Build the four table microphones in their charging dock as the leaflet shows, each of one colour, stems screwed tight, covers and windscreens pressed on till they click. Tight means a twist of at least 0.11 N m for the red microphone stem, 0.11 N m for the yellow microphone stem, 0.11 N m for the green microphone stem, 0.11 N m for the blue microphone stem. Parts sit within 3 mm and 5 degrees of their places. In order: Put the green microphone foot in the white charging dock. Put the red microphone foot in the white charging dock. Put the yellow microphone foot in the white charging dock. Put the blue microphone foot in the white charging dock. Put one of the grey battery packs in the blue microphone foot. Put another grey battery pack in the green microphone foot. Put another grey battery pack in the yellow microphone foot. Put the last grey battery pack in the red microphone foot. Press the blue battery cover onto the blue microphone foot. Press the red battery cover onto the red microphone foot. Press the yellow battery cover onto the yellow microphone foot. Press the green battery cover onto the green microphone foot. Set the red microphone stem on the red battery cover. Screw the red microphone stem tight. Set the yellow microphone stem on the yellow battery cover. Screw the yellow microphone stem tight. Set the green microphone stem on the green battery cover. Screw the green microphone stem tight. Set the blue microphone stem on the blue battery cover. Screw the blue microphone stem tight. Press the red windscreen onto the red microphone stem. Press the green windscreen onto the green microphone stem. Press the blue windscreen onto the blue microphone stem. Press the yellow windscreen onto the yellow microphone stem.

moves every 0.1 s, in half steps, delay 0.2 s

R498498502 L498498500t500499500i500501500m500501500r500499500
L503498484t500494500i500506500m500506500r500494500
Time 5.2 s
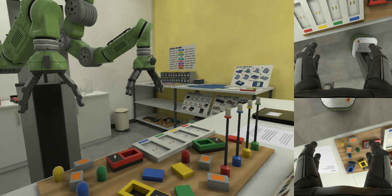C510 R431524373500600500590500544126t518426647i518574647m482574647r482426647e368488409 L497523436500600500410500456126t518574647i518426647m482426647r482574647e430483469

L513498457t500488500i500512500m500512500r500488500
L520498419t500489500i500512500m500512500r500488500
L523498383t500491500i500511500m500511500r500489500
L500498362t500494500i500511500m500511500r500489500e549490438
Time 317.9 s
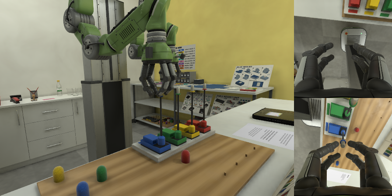C510 R509518386500600500593500462021t518483647i518520647m482516646r482484647e450476432 L531516483500600500428500431049t518533647i518468647m482468647r482532647e484471542

R518498501500378500500
R518498505500378498500
R515498509500378498500
R511500515500380500500
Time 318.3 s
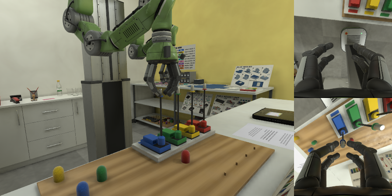C510 R512518386500600500589500546018t519483647i518517646m482516646r482483647e452473431 L531516483500600500428500431049t518533647i518468647m482468647r482532647e484471542

R509500517498378500500
R507498517498378500500
R502498520500378500500
R498498520500380500500
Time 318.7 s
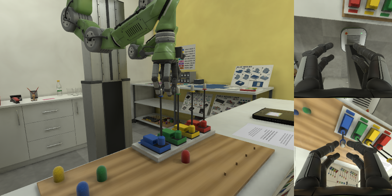C510 R515518389500600500511500599018t519483647i518517646m482516646r482483647e452469432 L531516483500600500428500431049t518533647i518468647m482468647r482532647e484471542

R495500520500378500500
R491500517500378500500
R487500515500378500500
R485500513500378500500e483500511
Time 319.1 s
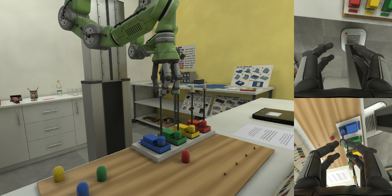C510 R514518393500600500440500580018t519483647i518517646m482516646r482483647e450466434 L531516483500600500428500431049t518533647i518468647m482468647r482532647e484471542

R481500509500378500500e485506509
R480500504500378500500e485506509
R480498500500378500500e485500507
R482500497500378500500e487502507
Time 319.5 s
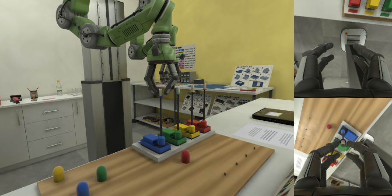C510 R510518395500600500400500495018t519483647i518517646m482516646r482483647e447466436 L531516484500600500428500431049t518533647i518468647m482468647r482532647e484472542

R483500493500378500500e492502503
R485500489500378500500e494500504
R485500487500378500500e496500502
R489500485500386500500
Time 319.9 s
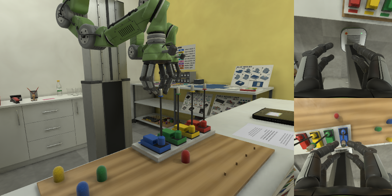C510 R507518393500600500439500421018t519483647i518517646m482516646r482483647e445466437 L531516484500600500428500431049t518533647i518468647m482468647r482532647e484472542

R495500490498426500500
hold
R500498500500494500500
hold
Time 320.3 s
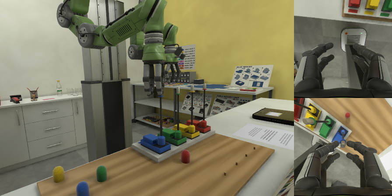C510 R506518391501600500479500402018t519483647i518517646m482516646r482483647e444465437 L531516483500600500428500431049t518533647i518468647m482468647r482532647e484472542

hold
R498500502500502500500t500503500i500498500m500498500r500503500
R498498502500504500500t500505500i500496500m500495500r500505500
Rt500505500i500496500r500505500
Rt500505500i500496500m500495500r500505500
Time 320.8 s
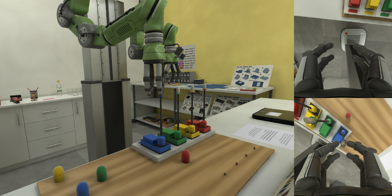C510 R506518391500600500478500402014t519486647i518516646m482515646r482485647e444465437 L531516483500600500428500431049t518533647i518468647m482468647r482532647e484472542

R500500500t500505500i500498500m500495500r500505500
Rt500501500i500501500m500495500r500505500
Rm500495500r500505500
Rm500495500r500505500
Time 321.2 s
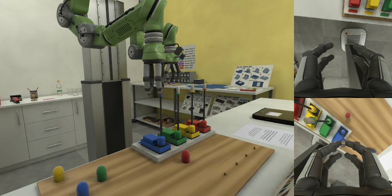C510 R506518391500600500477500403009t519489647i518514647m482510647r482490647e444465437 L531516484500600500428500431049t518533647i518468647m482468647r482532647e484472542

Rt500510496i500487495m500490495r500511495
Rt500518491i500475488m500479487r500521487
Rt500524487i500467482m500471480r500530480
Rr500528481
R500498500500504500500i500469483m500473483
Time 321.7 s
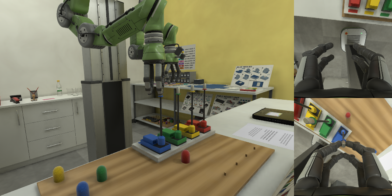C510 R506518391500600500477500403005t519491646i518513646m482505645r482495645e444465437 L531516483500600500428500431049t518533647i518468647m482468647r482532647e484472542

R500498502500510500500
R500498504500524500500
R502498506500544500500
R505498510500576500500
R509498513500602500500
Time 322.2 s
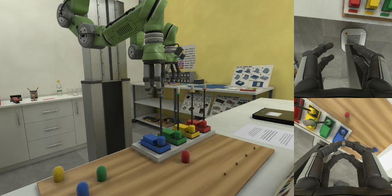C510 R506518392500600500466500406005t519491646i518513646m482505645r482495645e444466437 L531516483500600500428500431049t518533647i518468647m482468647r482532647e484472542

R513498513500616500500
R515498511500620500500
R516500507500620500500
R518500501500620500500
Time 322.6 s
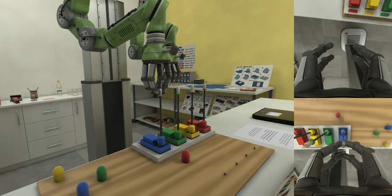C510 R508518394500600500412500452005t519491646i518513646m482505645r482495645e446470436 L531516483500600500428500431049t518533647i518468647m482468647r482532647e484472542

R518500497500620500500
R516498495500620500500
R513498493500618500500
R511500489500618500500
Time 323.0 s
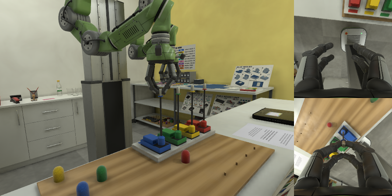C510 R512518394500600500406500535005t519491646i518513646m482505645r482495645e450474434 L531516483500600500428500431049t518533647i518468647m482468647r482532647e484472542

R509500485500620500500
R507500484500620500500
R503500484500620500500e511510491
R497500484500620500500e505502492
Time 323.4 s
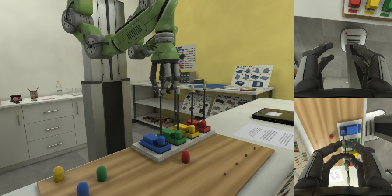C510 R514518391500600500464500593005t519491646i518513646m482505645r482495645e453478431 L531516483500600500428500431049t518533647i518468647m482468647r482532647e484472542

R493498483500620500500e502500494
R489498485500620498500e498500496
R487500487500618498500e496500500
R485500489500618500500e494500500
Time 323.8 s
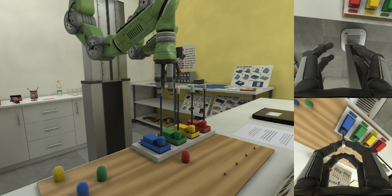C510 R514518387500600500556500583005t519491646i518513646m482505645r482495645e454478430 L531516483500600500428500431049t518533647i518468647m482468647r482532647e484472542

R483498493500620500500e494502502
R482498497500620500500e490502505
R482500501500620500500e487500507
R482500503500620500500e487500509
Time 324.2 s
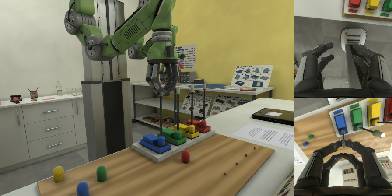C510 R511518386500600500599500513005t519491646i518513646m482505645r482495645e452479431 L531516483500600500428500431049t518533647i518468647m482468647r482532647e484472542

R481500507500620500500e487502509
R483500511500620500500e485504511
R487498513500620500500e487504509
R491500515500620500500
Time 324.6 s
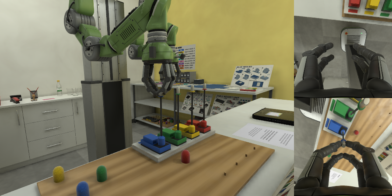C510 R507518387500600500582500442005t519491646i518513646m482505645r482495645e449479433 L531516484500600500428500431049t518533647i518468647m482468647r482532647e484472542

R495500518500620500500
R497500518500612500500
R499498510500572500500
R500500504500528500500
